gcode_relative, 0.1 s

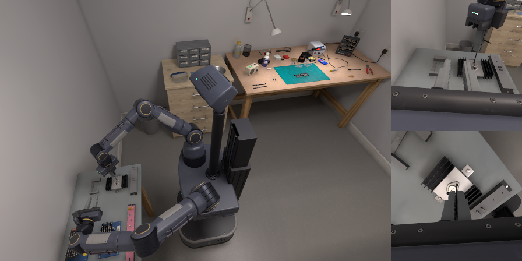R 555 -67 93, 0 0 -100, -66 -75 0, 2. L 625 94 144, 1 -97 -25, -100 -1 0, 20. Base. Camera 179 595 1150, -11 -65 -75, -98 18 0

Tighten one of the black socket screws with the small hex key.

T1 G91 G1 X0.0 Y-0.3 Z-1.1 A-0.1 B0.0 C-0.2 S0.0
